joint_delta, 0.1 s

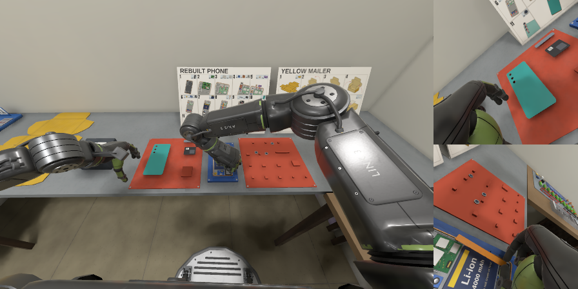R joints 100 -2 -113 83 -78 107 -3, 422 -31 30, 0 -3 -100, -13 -99 3, 0, tips 17 34 106, 19 55 108, 7 44 70, -10 40 63, -21 40 57. L joints 123 86 -126 138 57 -66 61, 383 311 76, 0 0 -100, -100 -4 0, 80, tips 16 1 125, 24 -94 126, 7 -94 125, -10 -40 66, -22 -39 59. Torso joints 326. Base. Camera 102 5 491, 69 2 -73, 3 -100 0

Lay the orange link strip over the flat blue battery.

R470487537519441524476501t500502499i500498499m500500501r500500500l501500501 L497498498500495503504499t500500500i500500500m500500500r500500500l500500500 T502
